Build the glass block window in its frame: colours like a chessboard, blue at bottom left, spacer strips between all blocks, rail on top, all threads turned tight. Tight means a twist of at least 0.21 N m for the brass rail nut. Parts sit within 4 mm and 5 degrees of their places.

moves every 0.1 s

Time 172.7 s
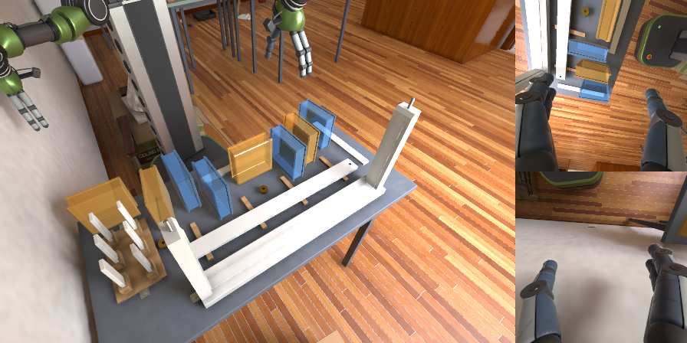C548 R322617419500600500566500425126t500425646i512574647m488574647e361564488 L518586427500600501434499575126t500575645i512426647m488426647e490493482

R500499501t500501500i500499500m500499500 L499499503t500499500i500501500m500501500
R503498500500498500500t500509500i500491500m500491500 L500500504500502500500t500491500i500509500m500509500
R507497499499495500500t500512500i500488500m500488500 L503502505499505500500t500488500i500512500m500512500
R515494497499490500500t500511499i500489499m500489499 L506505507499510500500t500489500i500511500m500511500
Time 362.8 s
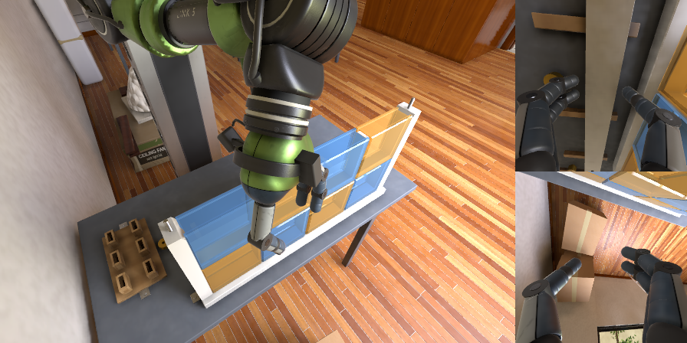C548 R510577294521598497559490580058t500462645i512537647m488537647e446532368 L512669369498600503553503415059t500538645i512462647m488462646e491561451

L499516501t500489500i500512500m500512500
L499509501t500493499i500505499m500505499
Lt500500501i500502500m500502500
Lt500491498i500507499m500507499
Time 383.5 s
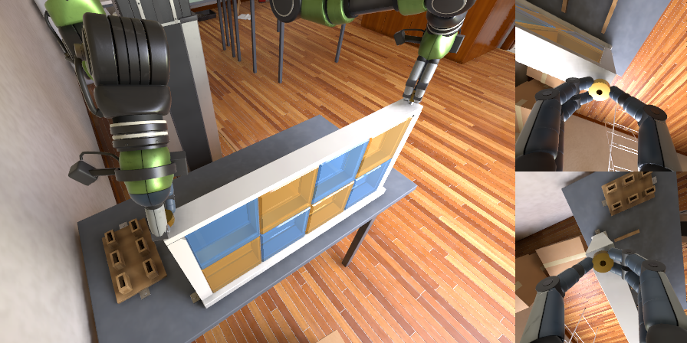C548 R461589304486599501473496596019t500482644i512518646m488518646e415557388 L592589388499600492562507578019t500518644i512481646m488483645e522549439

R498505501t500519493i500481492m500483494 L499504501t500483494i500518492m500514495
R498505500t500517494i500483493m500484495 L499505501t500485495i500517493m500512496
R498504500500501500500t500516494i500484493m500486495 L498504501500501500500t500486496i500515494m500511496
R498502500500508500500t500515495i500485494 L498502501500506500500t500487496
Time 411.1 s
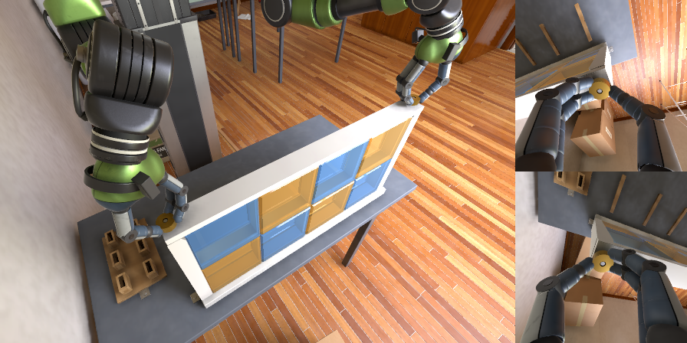C548 R460591304508600503555493583018t500483644i512517645m488517646e416556385 L593591387494600494599507510019t500518645i512481646m488483646e517554447

R499498502500517500500 L499498501500517500500t500480491i500516494m500513495
R499498502500529500500 L498498501500529500500t500478490i500518493m500515494
R499498503500538500500 L498498500500538500500t500475488i500520492m500517493
R499498502499539500500 L498498501500539499500t500473486i500523491m500519492
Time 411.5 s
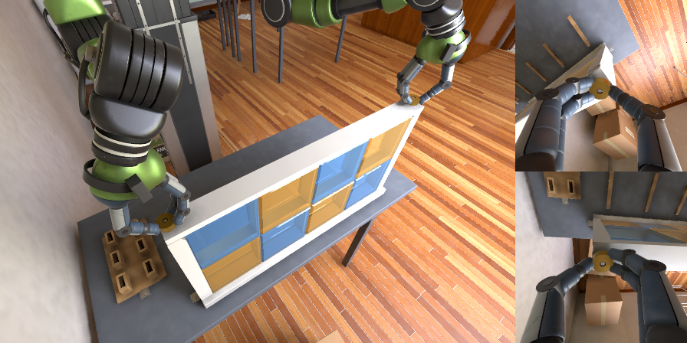C548 R460591304509600500578493562018t500482644i512517646m488517646e418554383 L593591387492600496598507479018t500518645i512481646m488484646e517555448

R499498502499535501500 L498498501500534499500t500472486i500523490
R499498502500525501500 L498498501500525499500t500473486
R499498502500515500500
hold
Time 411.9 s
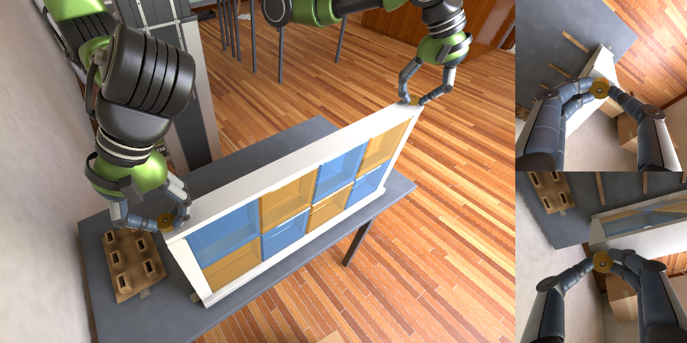C548 R460591304508600498592493540018t500483644i512517646m488517646e420553381 L593591387492600499589506455018t500517644i512481646m488485646e517555450

R499498501
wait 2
R499499501t500514495i500490497m500488496 L499499502t500486495i500512496m500509497
R499500501t500499500i500499500m500499500 L499500502t500501500i500501500m500501500
R499499501t500499500i500501500m500501500 Lt500501500i500499500m500499500
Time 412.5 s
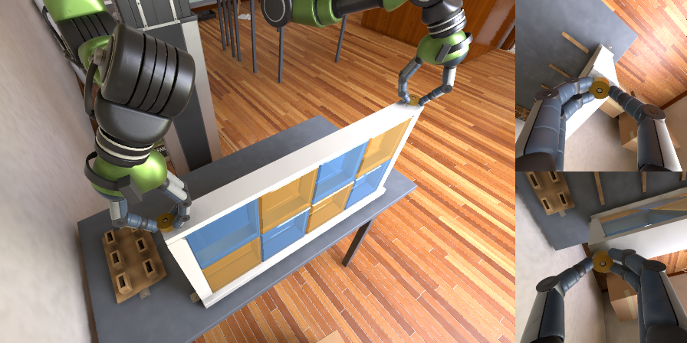C548 R460591304509600498592493539020t500481644i512518646m488518646e421552380 L592591387492600499589506454019t500518645i512480647m488484646e517555450

R499499501500499500500t500498500i500502500m500502500 L499499502500499500500t500502500i500498500m500497500
R499499501500488500500t500497500i500504500m500503500 L500499502500488501500t500502500i500496500m500496500
R500499500500474500500t500493500i500508500m500508500 L500499502500474501500t500507500i500492500m500491500
R499499500500457500500t500492500i500508500m500508499 L499498503500458500500t500509500i500494500m500489500
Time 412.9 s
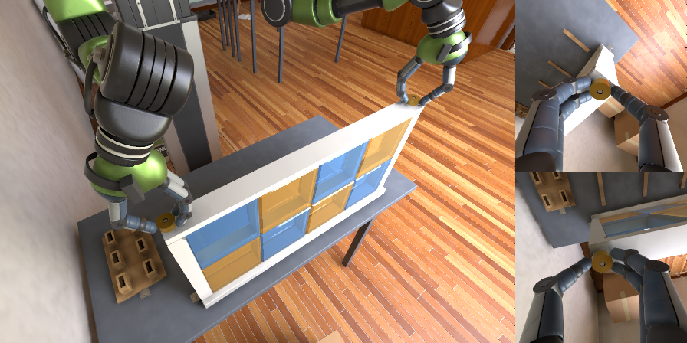C548 R460591304509600499587493548029t500477645i512523646m488522647e420553381 L593591387491600498593507464029t500523645i512476647m488479646e517555450

R499499500500445500500m500506500 L499498503500445500500t500506500m500492500
R498499500499437500500i500502500 L498498502500437499500m500497500
R499499500499436500500t500499500 L499498502500435499500
R499499499499443500500t500500501 L499498501500443499500
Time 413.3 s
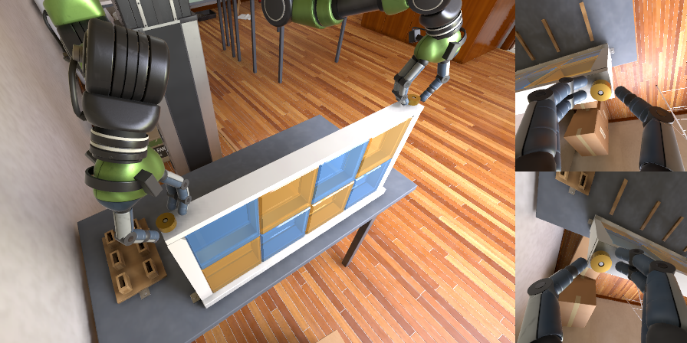C548 R461591304508600505540492591040t500471645i512528646m488528647e415556386 L592591388494600493596508528040t500529645i512472647m488472646e518554446

R499499499499455500500 L500498501500455499500
R499499499499472500500 L500499501500472499500
R499499501499485500500
hold
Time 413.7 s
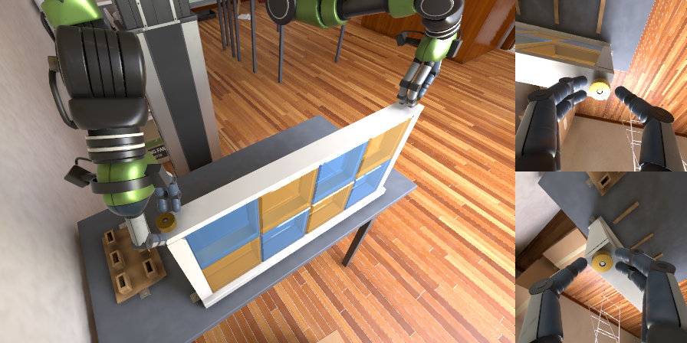C548 R461591304505600507501493600040t500471646i512528646m488528647e412557388 L592591388498600491578507563040t500529645i512472647m488472646e520552442

hold
R499499501
hold
Rt500509500i500492500m500492500 Lt500492500i500509500m500508500
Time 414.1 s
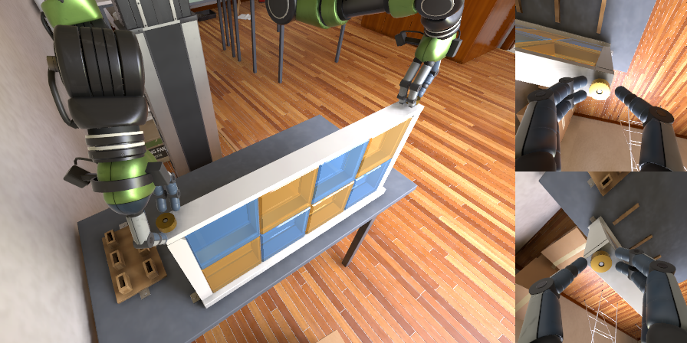C548 R461591304505600507499493600040t500471646i512528646m488528647e412558388 L592591388499600491577507564040t500529645i512472647m488472646e520551442

R500499499500501499500t500512500i500489500m500488500 L499500500500500501500t500489500i500512500m500511500
Rt500512500i500489501m500488500 Lt500489500i500512500m500511500
Rt500503499i500499500m500498499 Lt500497499i500503499m500502499
Rt500511494i500494497m500493496 Lt500488495i500510496m500508497
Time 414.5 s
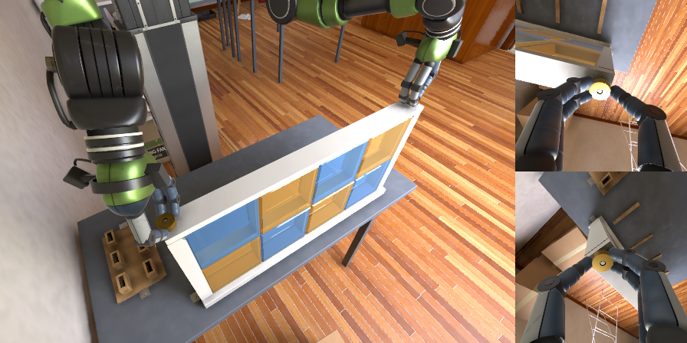C548 R461591304506600507500493600023t500480646i512519647m488520647e412557388 L592591388498600491577507564023t500521646i512481647m488481647e520551442

Rt500521489i500486493m500484493 Lt500478489i500518492m500516493
Rt500525487i500482492m500480492 Lt500473486i500521490m500520492
Rt500524488i500482493m500480492 Li500521491m500518493
R500498501500501500500t500525487i500481492m500478491 L498498500500502500500i500522491m500519493
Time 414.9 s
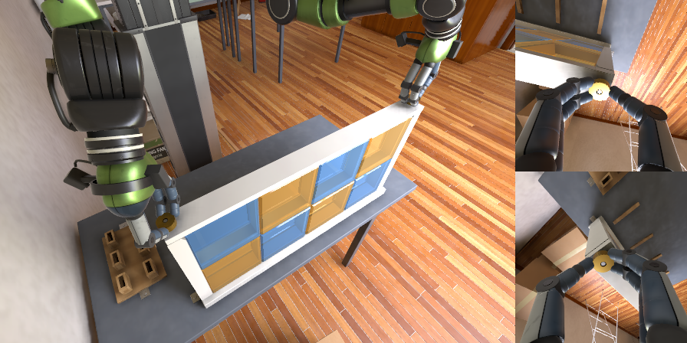C548 R461591304506600507500493600019t500483644i512518645m488519646e412558388 L593591388497600492577507564020t500518644i512482646m488482645e520551442

R500498501500511500500t500525488 L498498500500511500500
R499498502500522500500 L499498500500523500500
R499498502500534500500 L499498500500534500500
R499498502500539500500 L499498500500539499500
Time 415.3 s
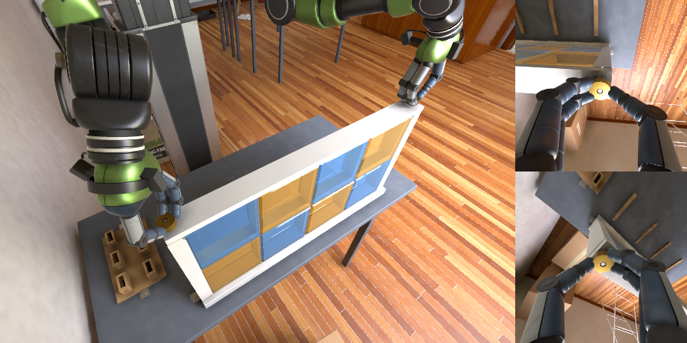C548 R460591304507600506524493597018t500483644i512516645m488519646e413557387 L593591387495600493590508542018t500518643i512482646m488484645e519552443

R500498502500537500500 L499499501500537499500t500475488i500524490
R500498502500531500500 L498499501500531499500
R500498501499521500500 L498499502500520500500
hold
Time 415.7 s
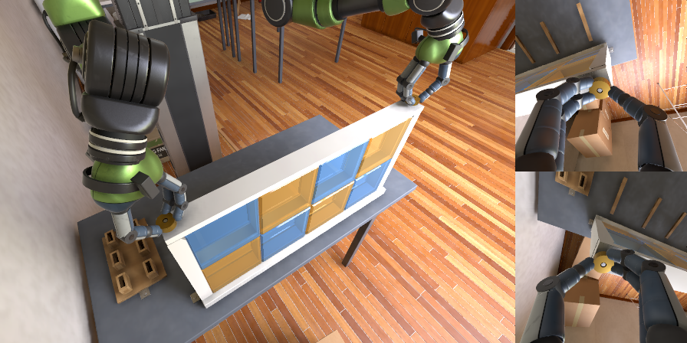C548 R460591304508600503553493585017t500483644i512516645m488520646e416556386 L593591387494600494599507513018t500518643i512481646m488485645e518554446

hold
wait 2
R501499500t500519492i500488495m500482493 L498500503t500481492i500519492m500511495
R501500500500501499500t500506498i500496499m500494499 Lt500493498i500507498m500504499
R501499500t500499500i500501500m500501500 Lt500501500i500499500m500499500
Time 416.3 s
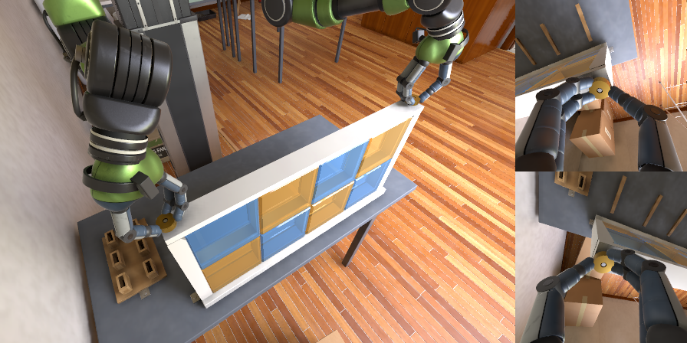C548 R460591304508600503555493583018t500483644i512516645m488520646e416556385 L593591387493600494599507512019t500518644i512481647m488485645e518554446

R501498501t500498500i500502500m500502500 L498499503t500502500i500498500m500498500
Rt500497500i500502500m500503500 Lt500502500i500497500m500498500
R501499501t500497500i500503500m500504500 L499499502500501500500t500503500i500496500m500497500
Rt500492500i500508500m500505500 Lt500508501i500493500m500491500
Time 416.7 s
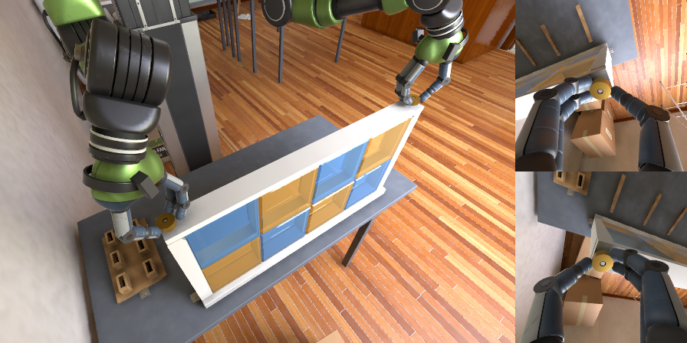C548 R460591304509600503555493583026t500479644i512520646m488524646e416556385 L592591387493600494599507511026t500522644i512478647m488481646e517554447

Rt500492501i500509501 Lt500509501m500490500
R499499501 L499499501t500505501
Ri500503501 Lm500497501
Rt500508500i500491500m500492500 Lt500492501i500509500m500509501
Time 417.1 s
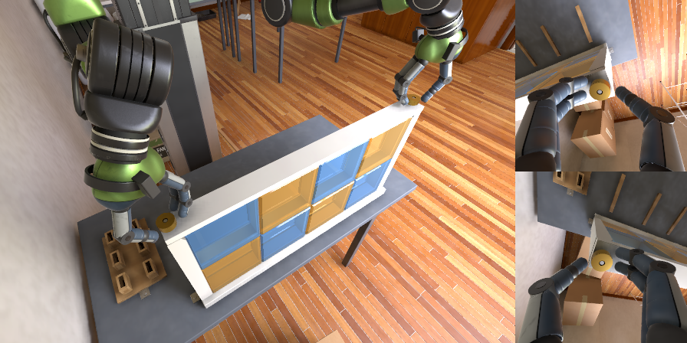C548 R461591304509600503555493583039t500471645i512528646m488527646e416556385 L593591388493600494599507510040t500529645i512473647m488471646e517554447

R498499501500500501500t500511500i500488500m500489500 Lt500489500i500512500m500511500
Rt500511500i500488500m500489500 Lt500488500i500512500m500513500
Rt500503499i500497499m500498499 Lt500496499i500503499m500504499
Rt500511495i500491496m500491496 Lt500488495i500509496m500510496
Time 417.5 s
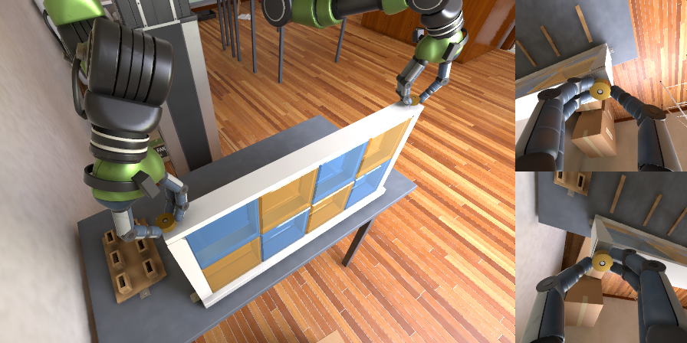C548 R460591304508600503555493583022t500480645i512519647m488519647e416556385 L593591387493600494599507510022t500520646i512482647m488481647e517554447

Rt500522489i500483492m500483492 Lt500478489i500517492m500518492
Rt500526487i500480492m500479492 Lt500474487i500521491m500522491
Rm500480492 Lt500474487i500521491m500522491
Ri500480492m500479492
Li500521491
L498497501
R499497502 L498496501
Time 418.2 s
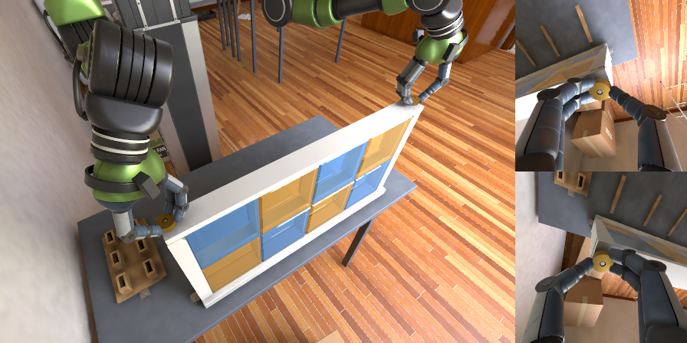C548 R460591304508600503555493583018t500482644i512517645m488517646e416556385 L593591387493600494599507511018t500518644i512483646m488482646e517554447

hold
hold
hold
R499497502500512500500 L498496501499512499500
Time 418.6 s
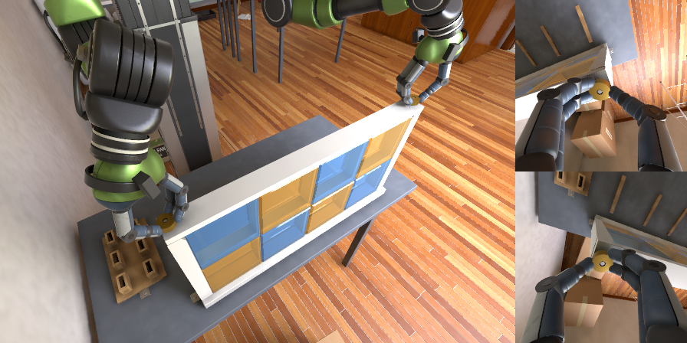C548 R460591304508600503556493583018t500482644i512517645m488517646e416556385 L593591387493600495599507510018t500518644i512483646m488482646e517554447

R498497502500524500500 L498496500499524499500
R499497502500535500500 L498497500499535500500
R499497502500540500500 L499497500499540500500
R499497502500538500500 L499497499499538500500
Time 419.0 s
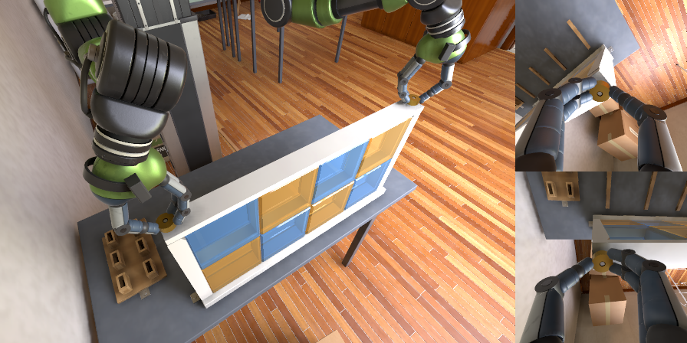C548 R460591304509600500581493558019t500481644i512517645m488517646e419554383 L593591388491600497596508475017t500518644i512487645m488482646e517555449

R499498502500532500500 L498497497499532499500i500518492m500523490
R499498501500521500500 L498497496499521499500i500513495m500524489
R500498499i500485494m500478490
L497497497
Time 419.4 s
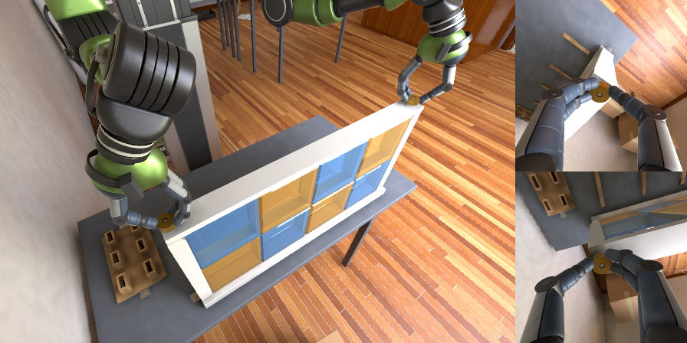C548 R460591305508600498592493539017t500482643i512513645m488518646e421552381 L593591388491600499589507455017t500518644i512488645m488481647e517555450

hold
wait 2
R500499498t500513495i500493497m500488496 L497498497t500486495i500506498m500513496
Rt500501500i500499500m500499500 L496499497t500501500i500501500m500501500
Rt500499500i500501500m500501500 L496498497t500501500i500499500m500499500
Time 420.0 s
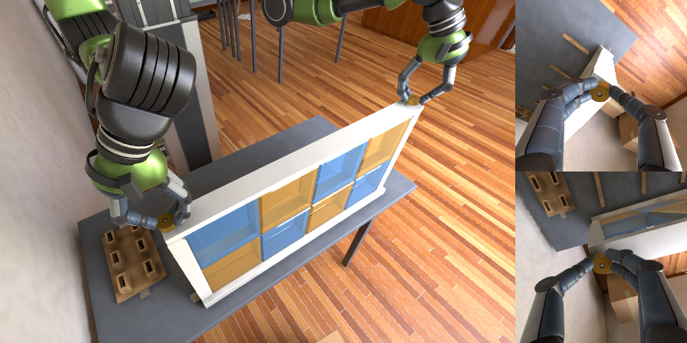C548 R460591305508600498592493538019t500481644i512514645m488519647e421552380 L593591388492600499589507454019t500520645i512487645m488480647e517555450

R499497498t500498500i500502500m500502500 L497497498t500502500i500498500m500497500
R499491500t500497500i500503500m500504500 L498490499500500500500t500502500i500497500m500496500
R497483502500499500500t500492500i500511500m500508500 L499483502500498500500t500507500i500489500m500493500
R495477507500495500500t500485501i500517500m500511500 L497476507500494500500t500514500i500482500m500489499
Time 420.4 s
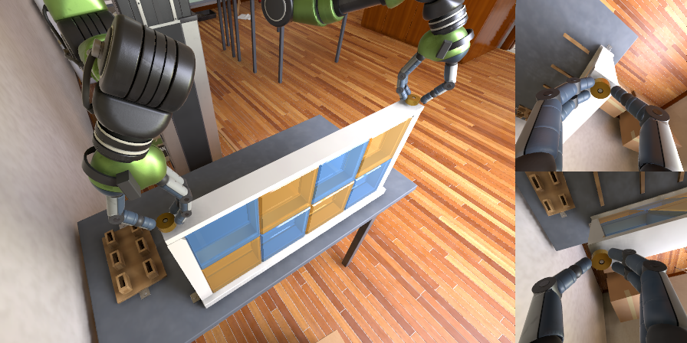C548 R460589305508600498592493538029t500476644i512520646m488524647e421552380 L593589387492600499588507454029t500524645i512481646m488476647e517555450

R491474513500490500500t500490501i500514500m500509500 L493473514500490500500t500510500i500483500
R487476522499484500500i500507501 L486474524500485500500i500491501
R482479529499480500500 L481477533500481500500m500498500
R478484536499478500500 L477482540500479500500
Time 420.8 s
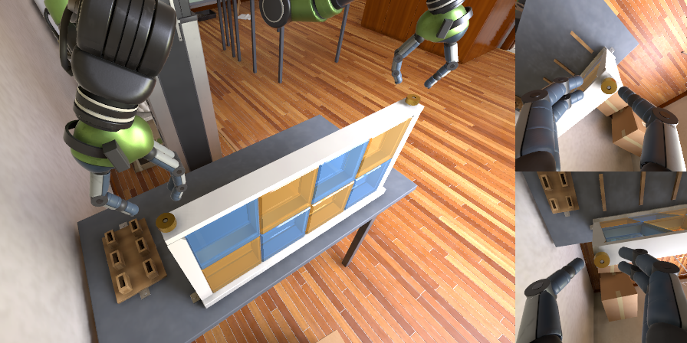C548 R457581310508600499585493552049t500466645i512533647m488532647e418555384 L589581393492600497594507467050t500534645i512466647m488467646e515557452

R476486539500479500500 L475485542500479500500i500501500
R477489539501481500500 L476489540500480500500t500500501
R479490535501483501500 L479491535501483501500
R483493528501487501500 L483494527501487501500
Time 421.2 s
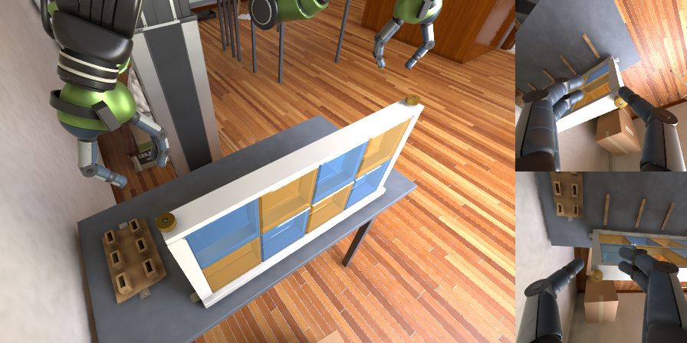C548 R449577322509600501572493569049t500466645i512533647m488533647e410560395 L582577406493600495599506489050t500534646i512467647m488467646e508560459

R487494521501491501500 L488496520501491501500
L493497512
R496498507 L496498506500497500500
hold
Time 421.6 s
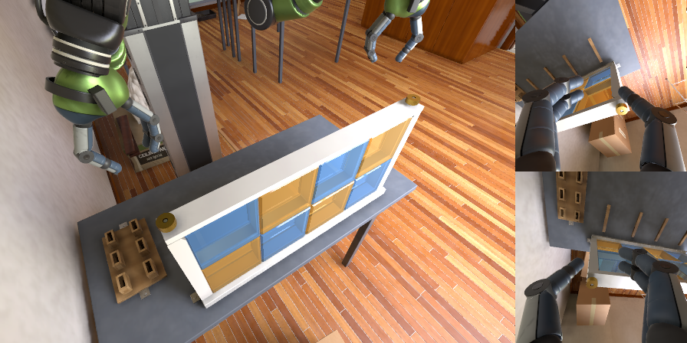C548 R446576327508600502566494575049t500466645i512533647m488533647e407561399 L579576411493600495600507497050t500534646i512467647m488467646e505561461

hold
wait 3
R499500500 L500500501
R499501500 L500501501
hold
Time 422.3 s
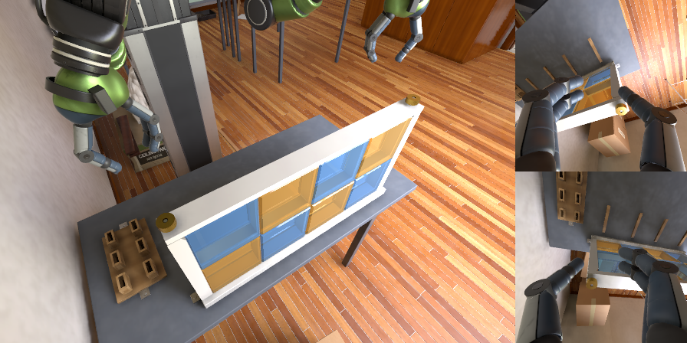C548 R446576327507600502566493575049t500466645i512533647m488533647e407561399 L579576411493600495600507498050t500534646i512467647m488467646e505561461

hold
hold
hold
hold
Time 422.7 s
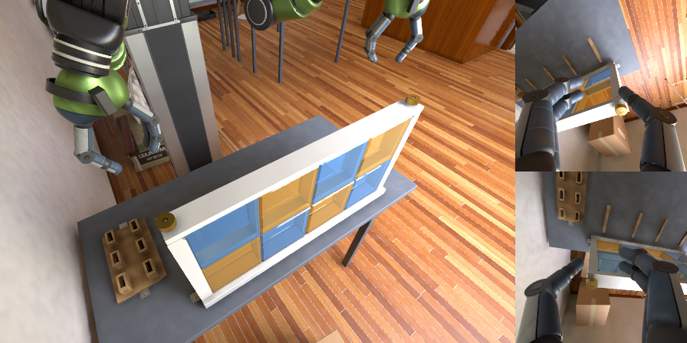C548 R446576327507600502566493575049t500466645i512533647m488533647e407561399 L579576411493600495600507498050t500534646i512467647m488467646e505561461

hold
hold
hold
hold
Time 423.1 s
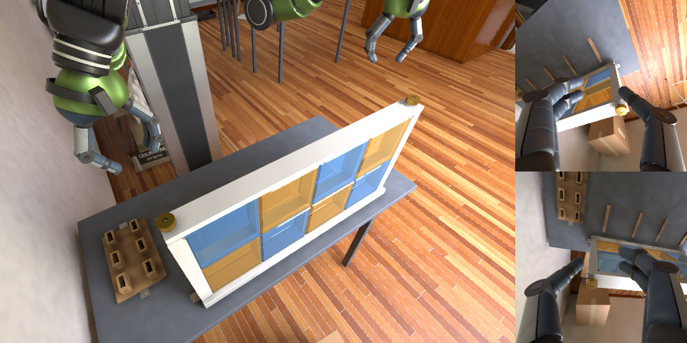C548 R446576327507600502566493575049t500466645i512533647m488533647e407561399 L579576411493600495600507498050t500534646i512467647m488467646e505561461

done
